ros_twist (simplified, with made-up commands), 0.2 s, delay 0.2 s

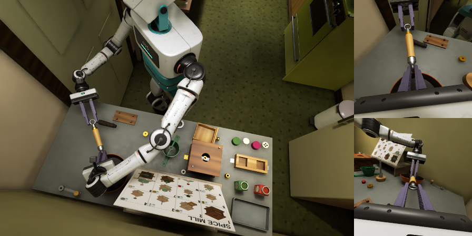R 540 56 955, 23 95 -22, 97 -23 5, 30. L 580 223 913, -16 -65 -74, -97 23 0, 11. Base. Camera 408 559 1866, -25 -28 -93, -82 57 5

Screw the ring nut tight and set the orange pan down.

right_twist: {linear: {x: -0.002, y: -0.003, z: -0.004}, angular: {x: 0.46, y: 1.97, z: -0.48}}
right_gripper: {position: 0.000}
left_twist: {linear: {x: 0.000, y: 0.000, z: 0.000}, angular: {x: 0.00, y: 0.00, z: 0.00}}
left_gripper: {position: 0.000}
cmd_vel: {linear: {x: 0.000, y: 0.000}, angular: {z: 0.00}}
